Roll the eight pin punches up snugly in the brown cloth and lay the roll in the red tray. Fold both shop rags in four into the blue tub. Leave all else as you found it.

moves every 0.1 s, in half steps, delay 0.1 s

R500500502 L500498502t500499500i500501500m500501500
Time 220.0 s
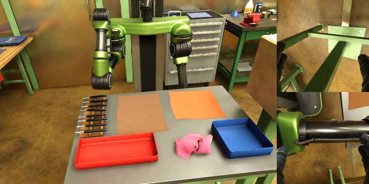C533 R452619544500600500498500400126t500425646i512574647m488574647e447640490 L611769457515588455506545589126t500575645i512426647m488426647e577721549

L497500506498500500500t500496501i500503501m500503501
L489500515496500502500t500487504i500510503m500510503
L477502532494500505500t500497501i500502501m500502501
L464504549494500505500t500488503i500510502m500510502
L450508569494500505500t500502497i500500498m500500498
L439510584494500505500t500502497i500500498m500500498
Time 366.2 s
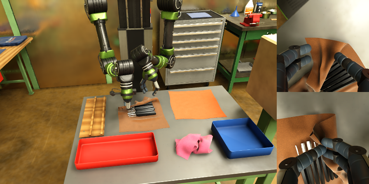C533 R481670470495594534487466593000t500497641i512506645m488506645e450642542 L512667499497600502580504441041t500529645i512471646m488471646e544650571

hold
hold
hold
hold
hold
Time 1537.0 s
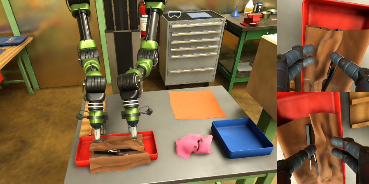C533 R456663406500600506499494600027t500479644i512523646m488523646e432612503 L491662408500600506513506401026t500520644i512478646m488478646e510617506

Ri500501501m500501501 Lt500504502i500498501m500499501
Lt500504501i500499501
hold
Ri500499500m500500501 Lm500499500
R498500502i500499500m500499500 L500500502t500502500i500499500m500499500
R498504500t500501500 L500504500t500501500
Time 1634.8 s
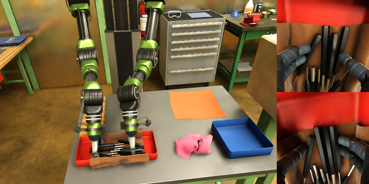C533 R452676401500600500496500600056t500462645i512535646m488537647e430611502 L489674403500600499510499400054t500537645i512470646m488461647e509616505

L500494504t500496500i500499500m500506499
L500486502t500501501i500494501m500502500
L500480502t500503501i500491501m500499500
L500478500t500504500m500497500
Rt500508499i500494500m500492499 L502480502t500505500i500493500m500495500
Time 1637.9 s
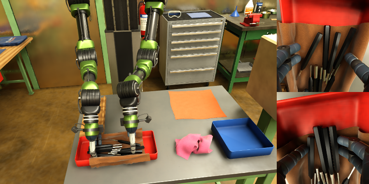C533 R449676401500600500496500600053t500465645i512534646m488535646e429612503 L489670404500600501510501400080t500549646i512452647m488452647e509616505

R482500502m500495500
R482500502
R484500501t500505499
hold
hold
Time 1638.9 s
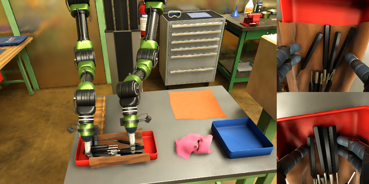C533 R445676400500600500496500600051t500466645i512533646m488534647e427613503 L489670404500600501510501400080t500549646i512452647m488452647e509616505

L496494504508500501500t500502500i500498500m500498500
L494490505512500501500t500505500i500495500m500495500
L492488505514500501500t500502500i500498500m500498500
L491488507514500501500t500507500i500493500m500493500
L491488509514500501500t500502500i500498500m500498500
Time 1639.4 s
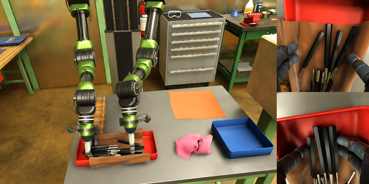C533 R445676400500600500496500600051t500466645i512533646m488534647e427613503 L488669404499600506510506401090t500554646i512447647m488447647e509614503

L491490509t500507500i500493500m500493500
L493496509t500502500i500497500m500497500
L495500510500500500500t500507500i500493500m500493500
Rm500495499 L495504510t500503500i500497500m500497500
L497504512496500500500t500507500i500494500m500494500
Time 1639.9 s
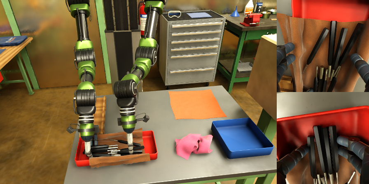C533 R445676400500600500496500600051t500466645i512533646m488534647e427613503 L487668405499599512510512401104t500561646i512440647m488440647e508612501

L497506512t500503500i500497500m500497500
L499508510t500506500i500494500m500494500
L499508508498500500500
L499508506
L498508504500500500500
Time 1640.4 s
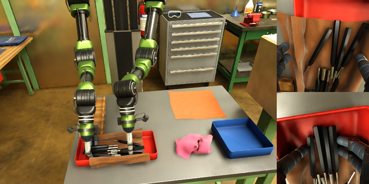C533 R445676400500600500496500600051t500466645i512533646m488534646e427613503 L486669407499599510510510401120t500569646i512432647m488432647e508614503

L500508502502500500500
L500508502504500500500
L500508502
L500510502504500502500
L500508500504500502500
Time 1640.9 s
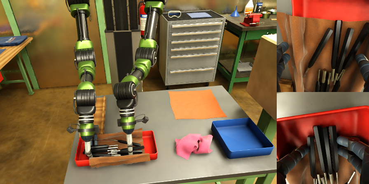C533 R445676400500600500496500600051t500466645i512533646m488534646e427613503 L486671407499599511510512401122t500570646i512431647m488431647e508614503

L500508500504500502500
L500506500504500500500
L500506502504500500500
L500504504504500500500
Lt500499500
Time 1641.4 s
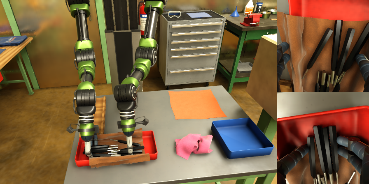C533 R445676400500600500496500600051t500466645i512533646m488534646e427613503 L486673407499599514510514401123t500571646i512431647m488431647e507612501

L501500508
L501500510502500500500t500498500
L499500512
L499500512
L497500514t500497501
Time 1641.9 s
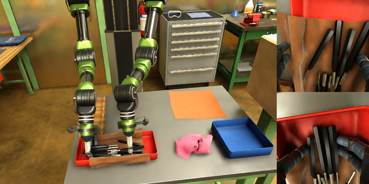C533 R445676400500600500496500600051t500466645i512533646m488534646e427613503 L486673408499599515510515402123t500572645i512431647m488431647e507612501

Rt500504500i500497500 L497500514
L499500512t500496501
L499500510
hold
hold
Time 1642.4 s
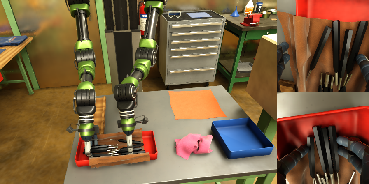C533 R445676400500600500496500600052t500465645i512533646m488534646e427613503 L486673410499599515510516402122t500570645i512431647m488431647e508614503

Lt500497502
hold
hold
hold
hold
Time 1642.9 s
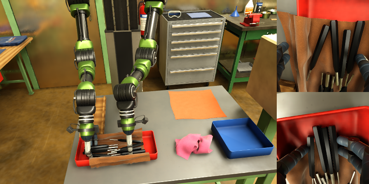C533 R445676400500600500496500600052t500465645i512533646m488535646e427613503 L486673410499599515510516402122t500570646i512431647m488431647e508614503

hold
hold
hold
Lt500498500
hold
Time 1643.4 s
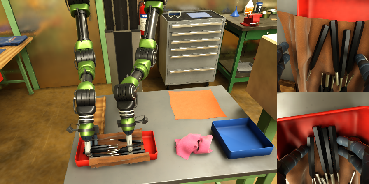C533 R445676400500600500496500600052t500465645i512533647m488535646e427613503 L486673410499599515510516402121t500570646i512431647m488431647e508614503

hold
hold
hold
hold
Lt500499501
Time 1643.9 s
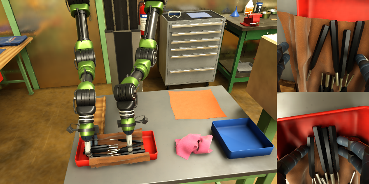C533 R445676400500600500496500600052t500465645i512533647m488535646e427613503 L486673410499599516510516402121t500570645i512431647m488431647e508614503

hold
hold
hold
hold
Lt500498500
L500498502t500499500i500499500
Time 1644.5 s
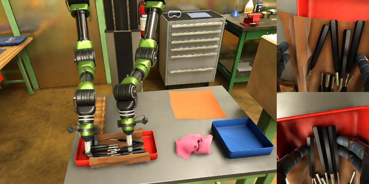C533 R445676400500600500496500600052t500465645i512533647m488535646e427613503 L486673410499599516510516402122t500570646i512431647m488431647e508614503

L500494502t500495502i500503501m500504501
L502490502502500502500t500494502i500504501
L502484500i500504501m500504501
L504478498
L504476498i500502500
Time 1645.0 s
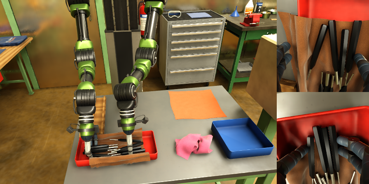C533 R445676400500600500496500600052t500465645i512533647m488535646e427613503 L486672410498599516510516402115t500567647i512434648m488435648e508614502

L506476495t500497500m500502500
L506480495t500497500i500502500m500502500
L508484495498502498500t500502498i500499498m500499498
L508488495496502498500t500500498i500501498m500501498
L510490495t500499499i500505499m500502499
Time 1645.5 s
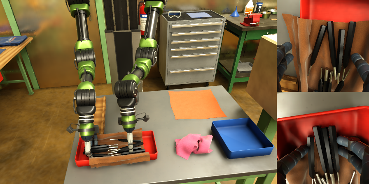C533 R445676400500600500496500600052t500465645i512533647m488535646e427613503 L487668409498599516509517402109t500563647i512437648m488437648e508613501

L512492495496502500500t500496500i500504500m500505500
L514492495496502500500t500496500i500505500m500505500
L516492495494504501500t500496500i500505500m500505500
L516492495t500493500i500505500m500505500
L516494495494504499500t500496500i500505500m500505500
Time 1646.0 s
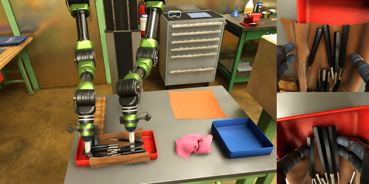C533 R445676400500600500496500600052t500465645i512533647m488535646e427613503 L489667407499599514508514401099t500559646i512443647m488443646e509613502

L518496496t500496500i500505500m500505500
L520500496494504499500t500496500i500505500m500505500
L524502498492504501500t500496500i500505500m500505500
L528506498492504501500t500496500i500505500m500505500
L532510497492504501500t500496500i500505500m500505500
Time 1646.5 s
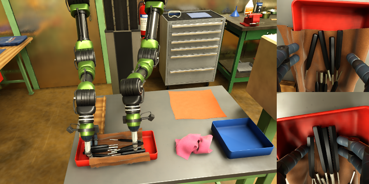C533 R445676400500600500496500600052t500465645i512533647m488535646e427613503 L492667406499600510505510401085t500552646i512450647m488450646e511615503

L528512498492504499500t500496500i500505500m500505500
L522514500492504499500t500496500i500505500m500505500
L512516501t500496500
L506516501t500500499i500501500m500501500
L502516502t500493500i500506500m500506500
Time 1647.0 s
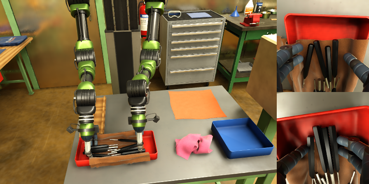C533 R445676400500600500496500600052t500465645i512533647m488535646e427613503 L498669405500600505503505400072t500546646i512457646m488457646e513617506

L502518502t500497500i500501500m500501500
L500520502t500493500i500505500m500505500
L500520502t500501500i500498500m500498500
L500518502
L500516502
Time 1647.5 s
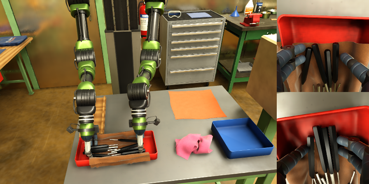C533 R445676400500600500496500600052t500465645i512533647m488535646e427613503 L498673405500600504503504400063t500541645i512461647m488461646e513618506

L500512502
L500508502t500499500i500501500m500501500
Lt500495500i500504500m500504500
L500502502t500494500i500505500m500505500
L500502500498500500500t500494500i500505500m500505500
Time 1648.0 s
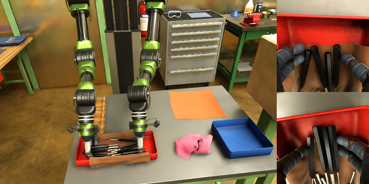C533 R445676400500600500496500600052t500465645i512533647m488535646e427613503 L498676405500600504503504400066t500542646i512460647m488459646e513618506

L500500498t500494499i500505500m500506500
L500500496t500494499i500504500m500506500
L500500496498500500500t500495499i500504499m500507499
L500500496t500495500i500504500m500507500
L500500496t500496500i500504500m500506500
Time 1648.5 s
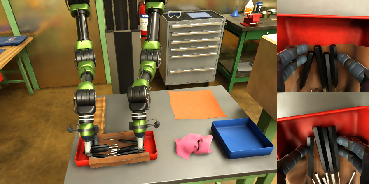C533 R445676400500600500496500600052t500465645i512533647m488535646e427613503 L498676404500600503503503400052t500534645i512466646m488464646e513617506

L500500498498500500500t500498500i500501500m500504500
Lt500503500i500497500m500501500
Lt500505500i500494500m500499500
L498500502t500505500i500494500m500498500
L494498505t500506500i500494500m500496500
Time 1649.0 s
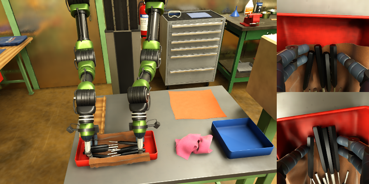C533 R445676400500600500496500600052t500465645i512533647m488535646e427613503 L498676404500600503503503400053t500536645i512466646m488464646e513617505

L490498505t500505500i500495500m500496500
L489496507t500504500i500495500m500495500
L488496505m500497500
L486498505500498500500m500499500
Rt500505499 L484498503
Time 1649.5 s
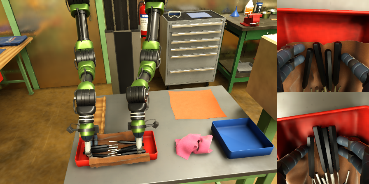C533 R445676400500600500496500600052t500465645i512533647m488535646e427613503 L496676404500600502503502400067t500542645i512459646m488458646e513618506

L482498502502496500500
L480498500500496500500
L482498500500496500500
L486500501500496500500t500500501
hold
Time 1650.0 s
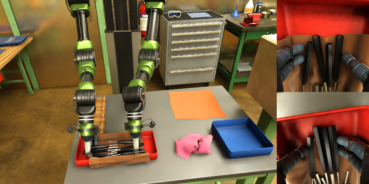C533 R445676400500600500496500600052t500465645i512533647m488535646e427613503 L493676404500600503505503400068t500543645i512458646m488458646e511617505

L496498502t500499501
hold
hold
hold
hold
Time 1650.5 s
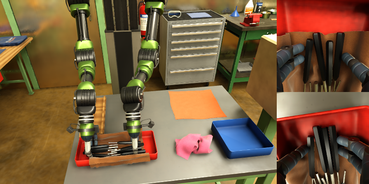C533 R445676400500600500496500600052t500465645i512533647m488535646e427613503 L492676404500600503506503400068t500543646i512458646m488458646e511616505

Lt500499499
Lt500500499i500501500
Lt500495499i500504500m500504500
Lt500491499i500508500m500508500
L500498500500498500500t500488498i500510499m500510499
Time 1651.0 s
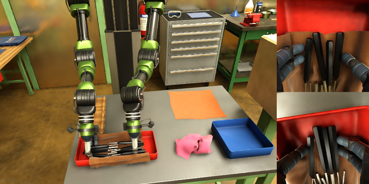C533 R445676400500600500496500600052t500465645i512533647m488535646e427613503 L492676404500600503506503400067t500543645i512459646m488459646e511616505

L500500498t500491499
Lt500502501i500498500m500499500
L498500496t500502502i500498501m500500501
Li500498501
L500500496498498500500t500499500i500501500m500501500
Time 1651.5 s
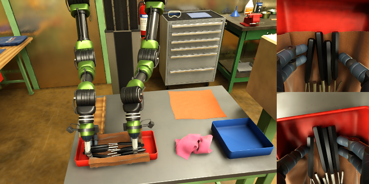C533 R445676400500600500496500600052t500465645i512533647m488535646e427613503 L492676404500600503507503400058t500538646i512463646m488462646e510616504

Lt500494499i500505500m500505500
Lt500491498i500507499m500507499
L500498500t500491498i500507499m500508499
Lt500491498i500508499m500509499
Lt500490498i500508499m500510499
